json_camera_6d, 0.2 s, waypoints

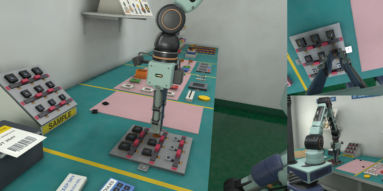R 38 80 621, -9 94 34, 31 -30 90, 18. Base. Camera 330, 8 -94 -34
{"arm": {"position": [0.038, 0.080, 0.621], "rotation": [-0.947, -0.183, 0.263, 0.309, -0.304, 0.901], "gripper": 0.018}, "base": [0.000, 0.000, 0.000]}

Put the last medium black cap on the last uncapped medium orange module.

{"arm": {"position": [0.038, 0.082, 0.622], "rotation": [-0.949, -0.182, 0.259, 0.304, -0.300, 0.904], "gripper": 0.012}, "base": [0.000, 0.000, 0.000]}
